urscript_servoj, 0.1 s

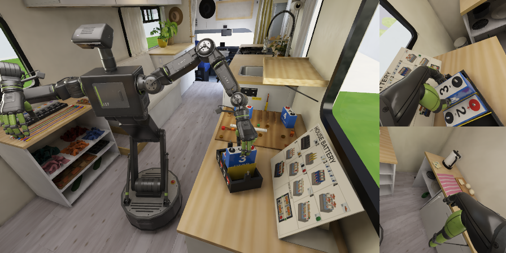R joints 86 63 -46 129 -91 95 -139, 381 -212 382, 0 -1 -100, 92 39 0, 96, tips 15 -12 123, 21 106 124, 4 106 125, -13 107 122, -28 104 102. L joints 18 121 -64 93 -16 19 128, 304 649 184, 0 0 -100, -97 -24 0, 42, tips 14 -19 124, 24 -75 126, 7 -76 126, -10 -43 56, -22 -41 51. Torso joints 455. Base. Camera 910 485 726, -82 -9 -56, -6 100 -7
servoj([1.5085, 1.0970, -0.8038, 2.2564, -1.5876, 1.6658, -2.4252]) # right
rq_move(0) # right
set_thumb([0.015, -0.012, 0.123]) # right
set_index([0.021, 0.106, 0.124]) # right
set_middle([0.004, 0.106, 0.125]) # right
set_ring([-0.013, 0.107, 0.122]) # right
set_little([-0.028, 0.104, 0.102]) # right
servoj([0.3070, 2.1096, -1.1248, 1.6282, -0.2714, 0.3233, 2.2373]) # left
rq_move(144) # left
set_thumb([0.014, -0.019, 0.124]) # left
set_index([0.024, -0.075, 0.126]) # left
set_middle([0.007, -0.076, 0.126]) # left
set_ring([-0.010, -0.043, 0.056]) # left
set_little([-0.022, -0.041, 0.051]) # left
set_torso([0.455])
set_base([0.000, 0.000, 0.0000])

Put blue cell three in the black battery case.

servoj([1.5067, 1.1008, -0.8023, 2.2581, -1.5866, 1.6639, -2.4265]) # right
servoj([0.3030, 2.1210, -1.1184, 1.6309, -0.2699, 0.3314, 2.2417]) # left
rq_move(184) # left
set_thumb([0.018, -0.057, 0.111]) # left
set_index([0.021, -0.054, 0.120]) # left
set_middle([0.007, -0.056, 0.119]) # left
set_little([-0.021, -0.041, 0.051]) # left
set_base([0.000, 0.000, 0.0002])
